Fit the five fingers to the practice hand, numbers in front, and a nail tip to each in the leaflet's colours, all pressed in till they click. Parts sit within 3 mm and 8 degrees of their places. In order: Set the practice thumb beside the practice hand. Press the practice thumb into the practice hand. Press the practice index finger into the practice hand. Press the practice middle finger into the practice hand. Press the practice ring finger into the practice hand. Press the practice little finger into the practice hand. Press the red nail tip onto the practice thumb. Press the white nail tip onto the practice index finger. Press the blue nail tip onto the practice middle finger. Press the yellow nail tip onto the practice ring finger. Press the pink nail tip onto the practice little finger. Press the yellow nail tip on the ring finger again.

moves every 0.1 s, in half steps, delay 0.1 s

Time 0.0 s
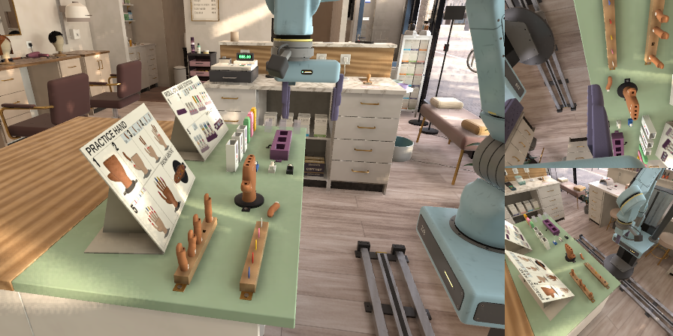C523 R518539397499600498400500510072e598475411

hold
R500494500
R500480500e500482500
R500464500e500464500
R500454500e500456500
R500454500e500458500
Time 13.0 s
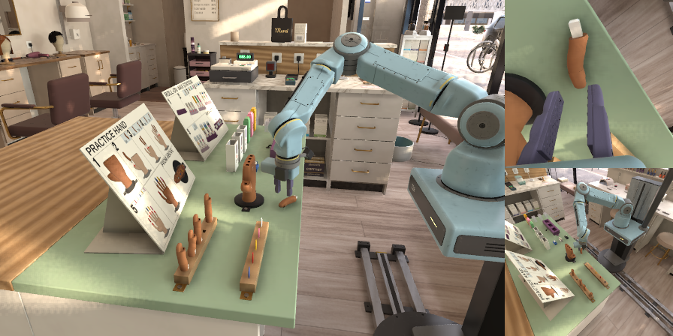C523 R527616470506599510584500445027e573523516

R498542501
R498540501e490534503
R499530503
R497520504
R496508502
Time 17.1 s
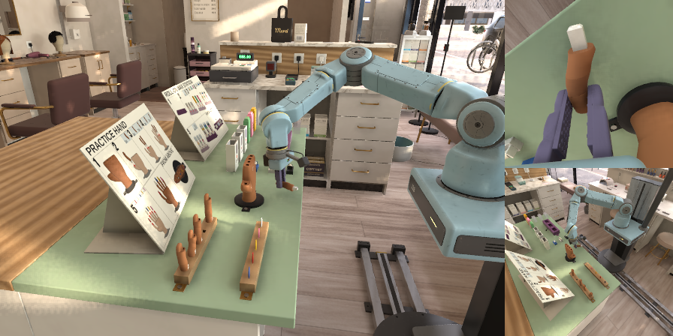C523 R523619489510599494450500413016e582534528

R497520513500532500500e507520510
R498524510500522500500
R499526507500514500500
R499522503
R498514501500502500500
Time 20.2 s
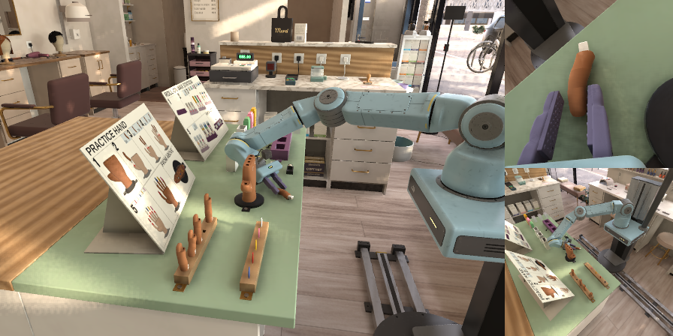C523 R522624490562552441431500427026e563562512

hold
hold
hold
R500502500500498500500
R500504500
hold
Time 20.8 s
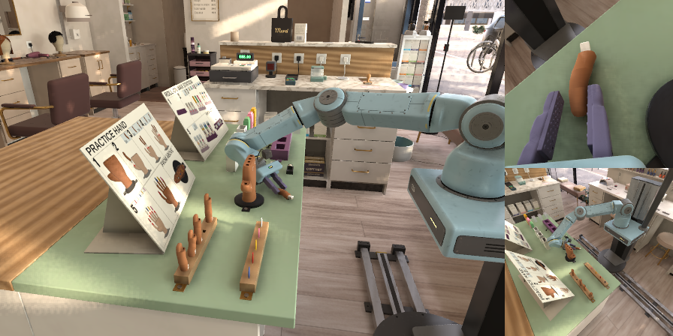C523 R522624490563552442432500426026e563562511

R503500501
hold
hold
hold
R500500500499500498473
hold
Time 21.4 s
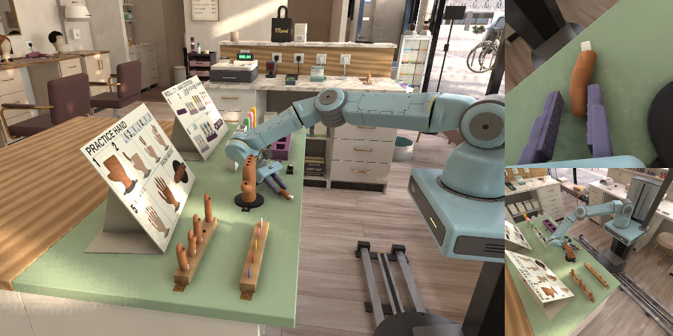C523 R523624490563551442432500426026e563562512

hold
hold
hold
hold
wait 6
R499494498
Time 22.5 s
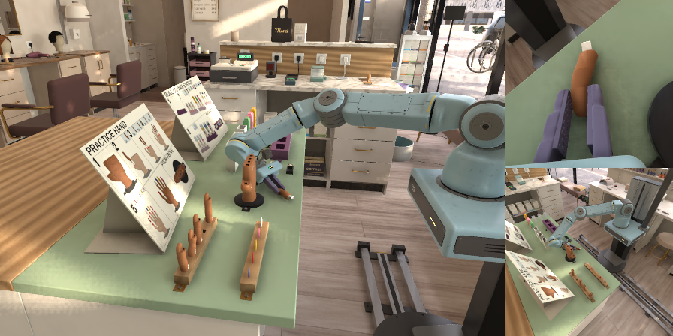C523 R523624490563551442432500426016e563562511

R499486498
R500476500
R501468502502500499500e511480513
R500456500505506497500
R499452498511512495500
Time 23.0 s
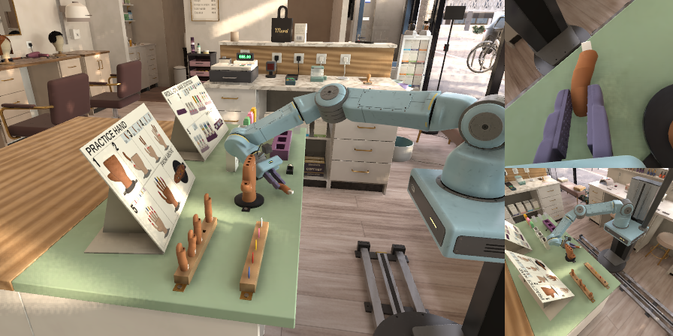C523 R523619490563551442432501427016e564559513

R498454496519518493500
R496464493523522488500
R495470494523524488500
R494470492523524488500
R494472492525524488500
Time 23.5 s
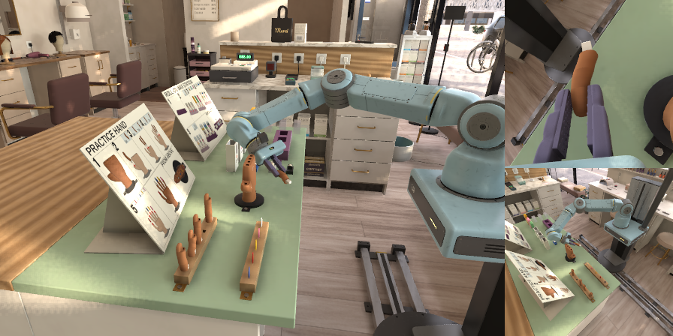C523 R522608488557557441420520443016e568549518

R493474490525524488500
R493478490523524488500
R493478490524524490500e510474506
R493480490526524489500
R493480490525526488500
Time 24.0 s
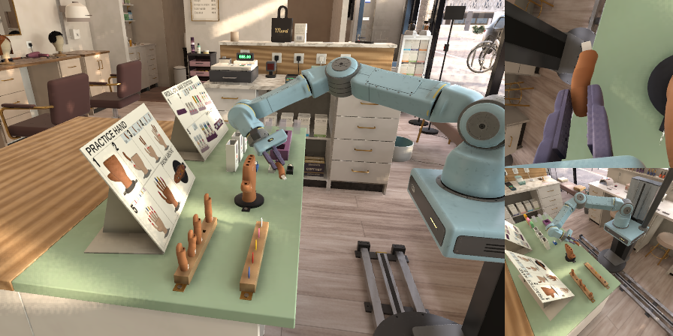C523 R520601486550565443414540470016e571540519

R493482490523524488500
R491480491523524488500
R492482488525524488500
R492482488526524489500
R490482489526524489500
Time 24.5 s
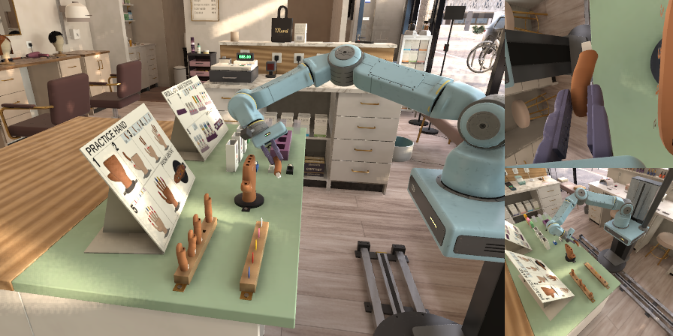C523 R518596483546573449416554501016e571531517

R492484488523524488500e498476487
R490484489523524488500e498478487
R491484491525526488500
R492484488525524488500
R491486487526524489500
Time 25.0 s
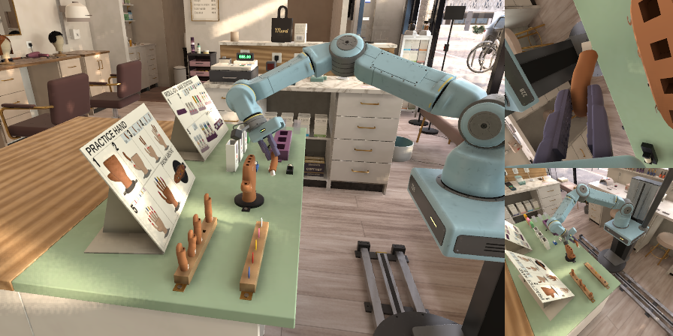C523 R515591479543580457428559537016e569522511

R490486489524524490500
R490484489523524488500
R490484489523524488500
R489486487525524488500
R489486487526524489500e485486470
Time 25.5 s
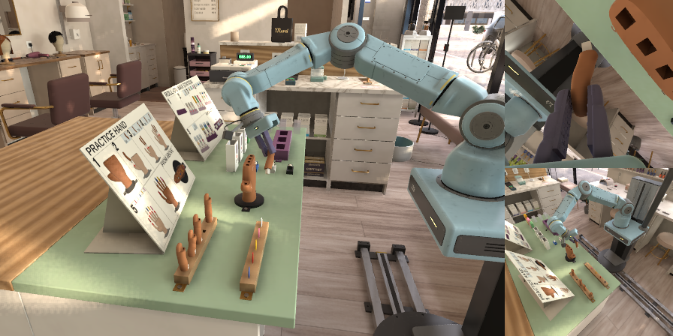C523 R513587476543584465444554563016e567517505

R487486487526524489500e485490470
R487486487525524488500
R488486484525524488500
R488488484526524489500
R487488487526524489500
